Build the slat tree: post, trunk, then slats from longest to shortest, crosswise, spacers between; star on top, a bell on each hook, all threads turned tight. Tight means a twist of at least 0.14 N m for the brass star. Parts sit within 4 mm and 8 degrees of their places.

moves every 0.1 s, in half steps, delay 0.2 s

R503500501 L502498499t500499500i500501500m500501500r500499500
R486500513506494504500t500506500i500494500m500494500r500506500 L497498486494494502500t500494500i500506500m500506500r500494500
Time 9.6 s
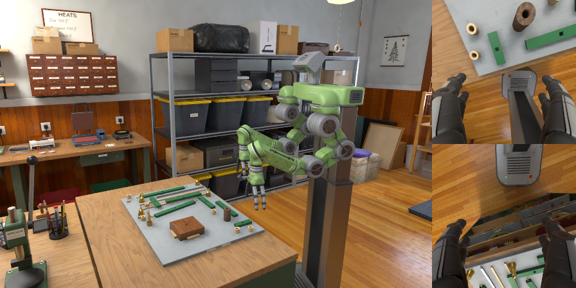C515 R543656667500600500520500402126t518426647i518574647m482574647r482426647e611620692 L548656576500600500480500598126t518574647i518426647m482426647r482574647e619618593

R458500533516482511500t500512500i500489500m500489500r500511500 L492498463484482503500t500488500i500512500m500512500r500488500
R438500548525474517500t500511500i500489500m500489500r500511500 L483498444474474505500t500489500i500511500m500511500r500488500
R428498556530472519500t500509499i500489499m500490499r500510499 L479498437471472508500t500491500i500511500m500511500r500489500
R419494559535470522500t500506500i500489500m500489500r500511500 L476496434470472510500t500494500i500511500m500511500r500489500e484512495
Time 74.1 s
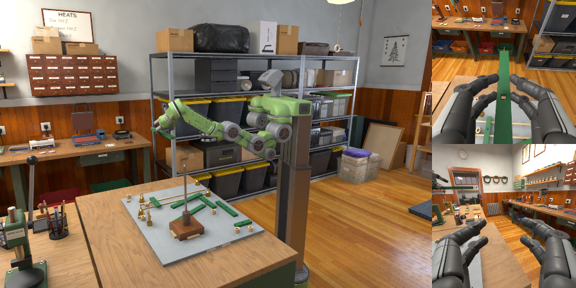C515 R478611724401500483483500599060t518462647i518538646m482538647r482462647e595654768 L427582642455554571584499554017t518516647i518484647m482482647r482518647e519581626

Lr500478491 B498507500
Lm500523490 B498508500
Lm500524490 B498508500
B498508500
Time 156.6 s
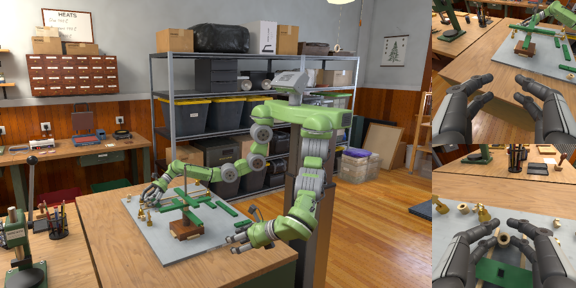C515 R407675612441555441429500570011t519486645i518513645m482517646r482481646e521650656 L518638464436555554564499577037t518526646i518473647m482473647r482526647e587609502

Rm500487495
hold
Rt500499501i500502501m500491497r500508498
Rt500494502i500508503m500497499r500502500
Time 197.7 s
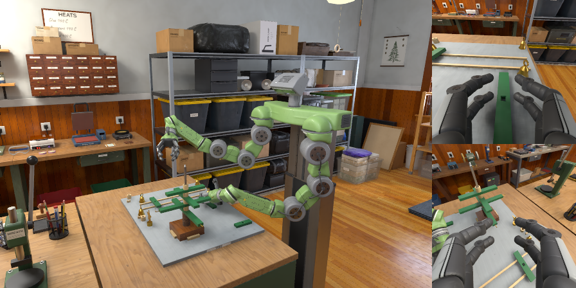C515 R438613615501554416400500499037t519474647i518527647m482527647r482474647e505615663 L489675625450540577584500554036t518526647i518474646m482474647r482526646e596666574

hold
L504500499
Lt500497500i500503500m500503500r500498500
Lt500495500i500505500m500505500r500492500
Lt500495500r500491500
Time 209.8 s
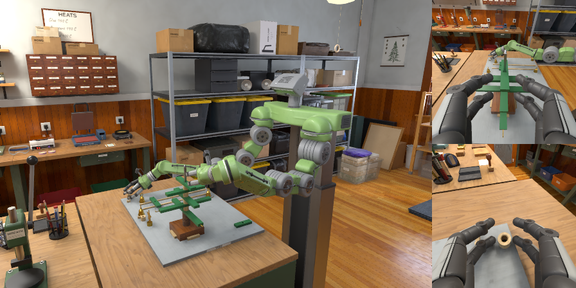C515 R375676640419555477473500596026t519479647i518521647m482519647r482478647e503642657 L482607527453539579586500552038t518527647i518473647m482473647r482527647e564613526

Rt500503499i500496499m500495499r500504499
Rt500505498i500492497m500491497r500508497
Rt499500500i500499500m500498500r500504500
Rm500498500r500504500
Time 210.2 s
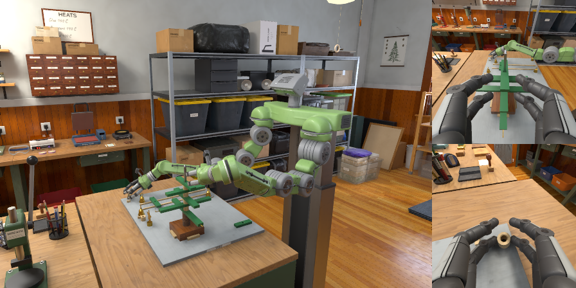C515 R375676640419555477473500596015t519485646i518516646m482517647r482481647e503642657 L482607527453539579586500552038t518527647i518473647m482473647r482527647e564613526

Rt500498501
Rm500497499r500505499
Rm500496499
Rr500506498
Rm500495498
Rr500506498
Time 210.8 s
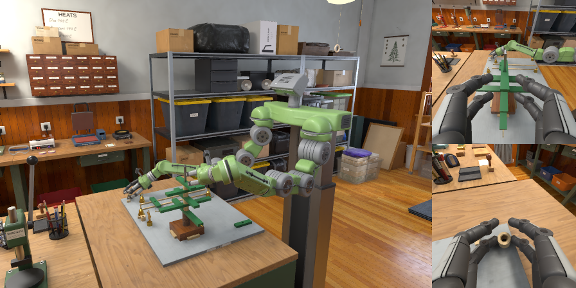C515 R375676640419555477473500596015t519485647i518515647m482518647r482482648e503642657 L482607526453539579586500552038t518527647i518473647m482473647r482527647e564613526

R504486501m500494498r500506498
R504464501r500507498
R510440492m500494498
R525424479m500493498r500507497
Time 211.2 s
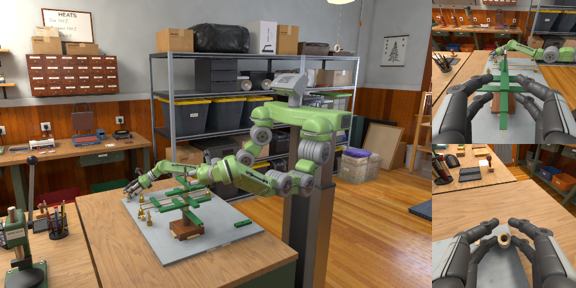C515 R375673640419555477473500596015t519485647i518515647m482518647r482483647e503641657 L482607527453539579586500552038t518527647i518473647m482473647r482527647e564613526

R542422462500498500500
R558430447500494500500r500508497
R569438436500494500500m500492498
R572442431500494500500
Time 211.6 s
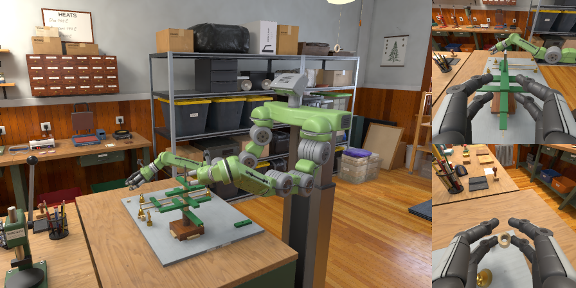C515 R381659635419554477472500596015t519485647i518515647m482518647r482483647e506641655 L482607527453539579586500552038t518527647i518473647m482473647r482527647e564613526

R572442431500494500500m500491497r500508497
R571442434499494498500
R571442434499494498500m500491497r500509497
R572442431500492500500m500491497
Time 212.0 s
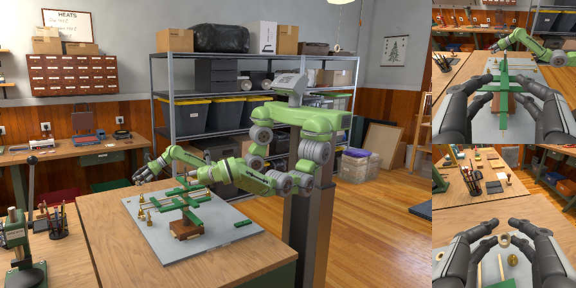C515 R396647620420554473468500595015t519485647i518515647m482517647r482483647e515643651 L482607526453539579586500552038t518527647i518473647m482473647r482527647e564613526

R572442431500492500500m500490497
R572442433499494498500r500510497
R571442434499494498500
R571442434500494500500m500490497
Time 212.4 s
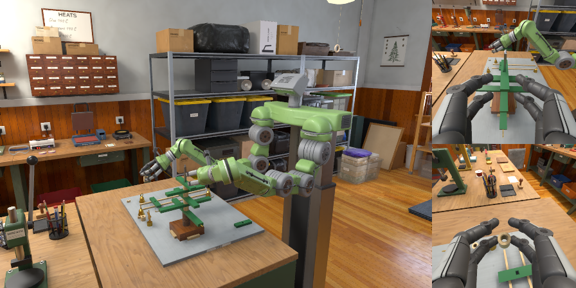C515 R413633604422554469464500593015t519485647i518515647m482517647r482483647e523641644 L482607526453539579586500552038t518527647i518473647m482473647r482527647e564613526

R572442433500494500500
R572442433501494497500m500489496r500511496
R571440434501492497500
R571440434500492500500r500512496
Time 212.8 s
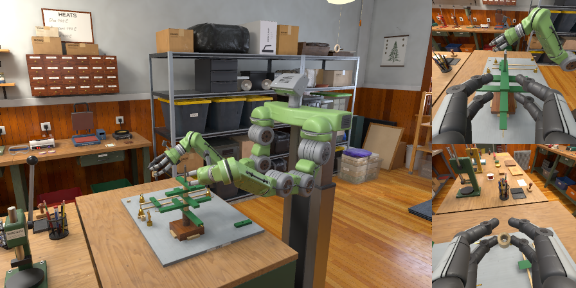C515 R428621590423554466460500592015t519485647i518515647m482517647r482483647e528637638 L482607526453539579586500552038t518527647i518473647m482473647r482527647e564613526

R571442434500494500500
R572442433499494498500m500489496
R571440436499494498500r500513496
R571442436500494500500m500488496
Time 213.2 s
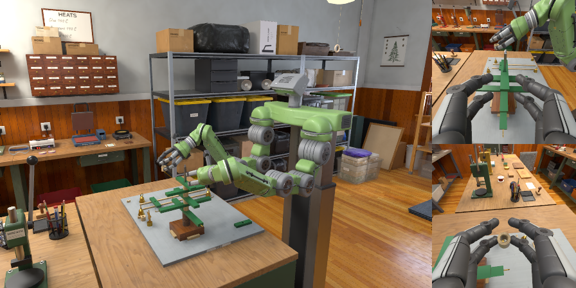C515 R442608575425554463456500590015t519485647i518515647m482517647r482483647e531630631 L482607526453539579586500552038t518527647i518473647m482473647r482527647e564613526

R571442436500494500500r500513495
R571442436500494500500
R565446442500494500500
R559456449497494499500r500514495
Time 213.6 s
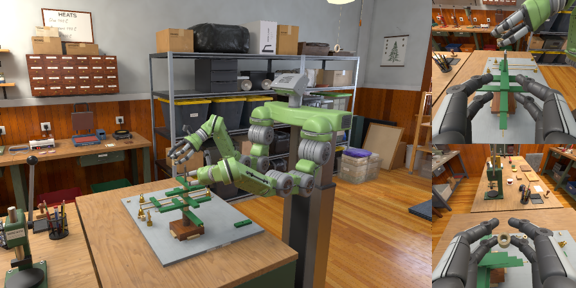C515 R457596560426554460452499588015t519485647i518515647m482517647r482483647e535622622 L482607526453539579586500552038t518527647i518473647m482473647r482527647e564613526

R542478462m500487496
R523508482500498500500
R511520494
Rm500486495
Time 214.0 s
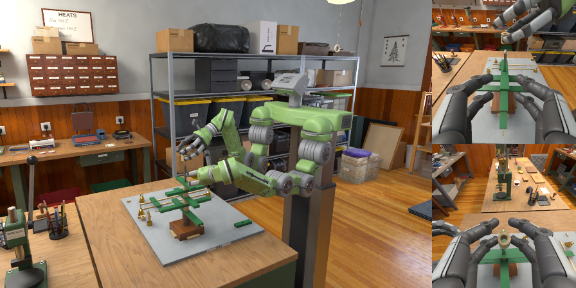C515 R466591552427554458450500587015t519485647i518515647m482517647r482483647e538617617 L483607526453539579586500552038t518527647i518473647m482473647r482527647e564613526

Rr500514494
Rr500515494
hold
hold
Rm500485494
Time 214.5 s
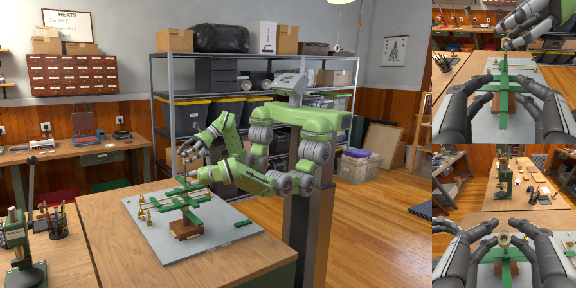C515 R467593551427554458450500586015t519485647i518515647m482517647r482484647e539619618 L482607526453539579586500552038t518527647i518473647m482473647r482527647e564613526

R498500507
Rr500515494
Rm500485494
hold
Rr500516494
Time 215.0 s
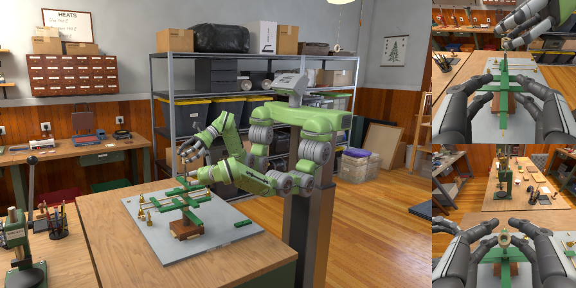C515 R467593552427554458450500586015t519485647i518515647m482517647r482483647e539620618 L482607526453539579586500552038t518527647i518473647m482473647r482527647e564613526

Rm500484494
R501500504500498500500
R501502504
R501504504
R501506504m500484493r500517493
R501510502
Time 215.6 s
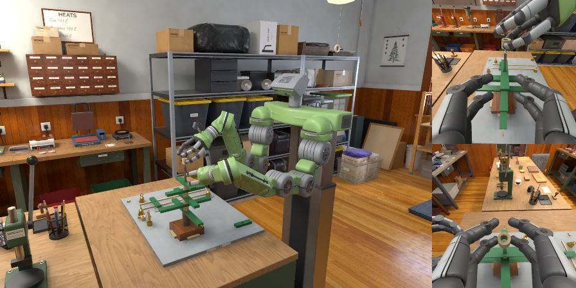C515 R467594552428554457449500586015t519485647i518515647m482517647r482483647e539620618 L482607526453539579586500552038t518527647i518473647m482473647r482527647e564613526

R501510502
R503510503m500483493
R503508503
R501508504
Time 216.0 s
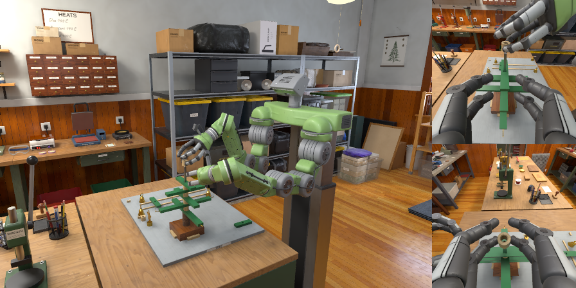C515 R467596552428554457449500586015t519485647i518515647m482516646r482483647e539621619 L482607526453539579586500552038t518527647i518473647m482473647r482527647e564613526

R501510504r500518493
hold
hold
hold
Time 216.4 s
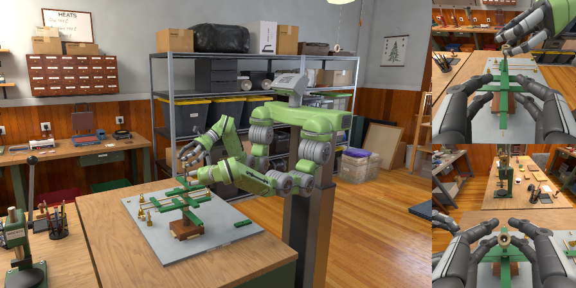C515 R467598552428555457449500586015t519485647i518515647m482516646r482483647e540623620 L482607526453539579586500552038t518527647i518473647m482473647r482527647e564613526

R501514502t500502500i500499500m500494498r500507498
R501532502t500504499i500494498m500493498r500508497
R499548504t500507497i500489496m500488496r500512495
R499554504t500509496i500486494m500483494r500517493
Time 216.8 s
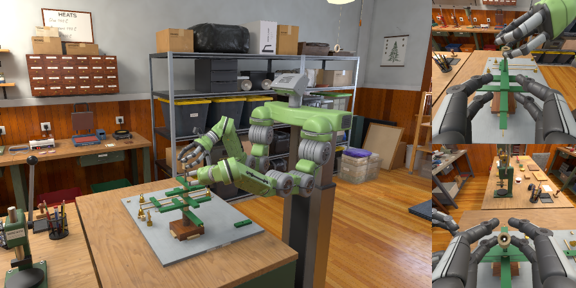C515 R467602551428555457449500586011t519486646i518514646m482517647r482483647e540625620 L482607526453539579586500552038t518527647i518473647m482473647r482527647e564613526

R499548504
R499536504
R501528502t500497501i500504502m500493498r500507498
R503522501t500496501i500505502m500494498r500506498
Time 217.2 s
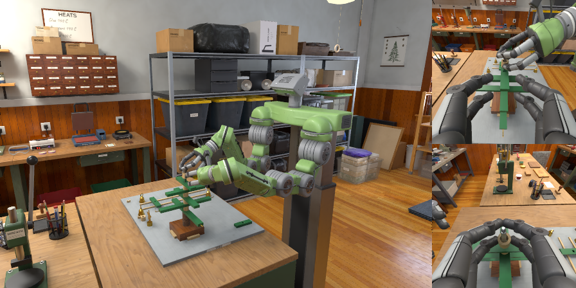C515 R466612552428554457449500586000t519492644i518505643m482517647r482484647e542632624 L482607526453539579586500552038t518527647i518473647m482473647r482527647e564613526

R503512501499498498500t500493502i500508503m500498499r500503499
R501502504t500489502i500513502m500504499r500497499
Rt500487502i500516502m500507500r500492500
Rt500490501m500508500r500492500
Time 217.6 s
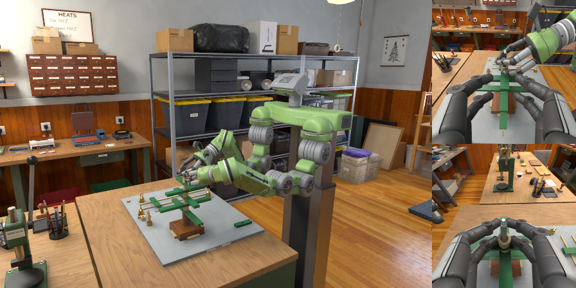C515 R466615552429555457448500586012t519485646i518513646m482519647r482482647e543634625 L482607526453539579586500552038t518527647i518473647m482473647r482527647e564613526

Rm500505500
hold
hold
hold
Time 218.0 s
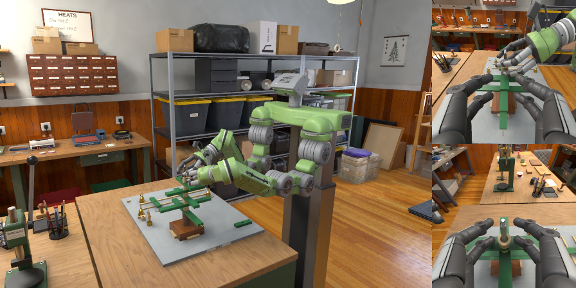C515 R466615552429555457448500586034t519475647i518525647m482525646r482474647e543633625 L482607526453539579586500552038t518527647i518473647m482473647r482527647e564613526

hold
R517482513501502502500t500499500i500502500m500501500r500499500
R536464524t500503500i500498500m500498500r500503500
R544452530504498499500t500504499i500495499m500496499r500505499
R539452533509492497500t500507498i500489497m500491498r500510497
R519466532522480497500t500501500i500498500m500499500r500502500
